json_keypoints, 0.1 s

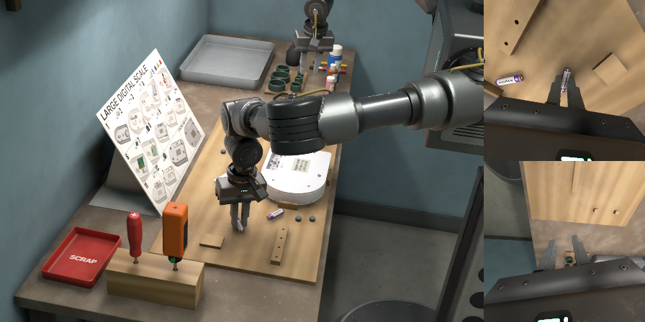R 443 -291 200, 4 -13 -99, 94 33 0, 30. L 523 275 31, 0 0 -100, 88 48 0, 13. Base. Camera 311 1420 936, 16 -83 -53, -98 -21 5
{"right": {"points": [438.5, -274.9, 318.4, 419.8, -299.0, 199.7, 467.0, -282.6, 199.5]}, "left": {"points": [523.5, 275.6, 151.5, 537.4, 283.2, 31.4, 508.7, 267.3, 31.6]}, "base": [0.0, 0.0, 0.000]}

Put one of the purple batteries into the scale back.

{"right": {"points": [438.4, -274.9, 318.6, 419.7, -299.0, 199.9, 467.0, -282.6, 199.6]}, "left": {"points": [522.4, 268.4, 178.9, 530.9, 272.7, 58.9, 513.2, 263.3, 59.0]}}
